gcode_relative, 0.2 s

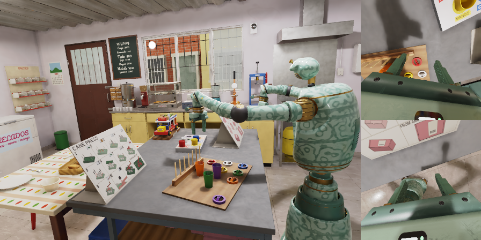R 443 -158 1044, 19 7 -98, 29 -96 -2, 72. L 597 411 1051, 1 0 -100, -23 -97 0, 72. Base. Camera -176 1461 1413, 64 -73 -21, -76 -65 -7

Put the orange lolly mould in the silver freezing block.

M100 (base) 3.9 26.0 3.5
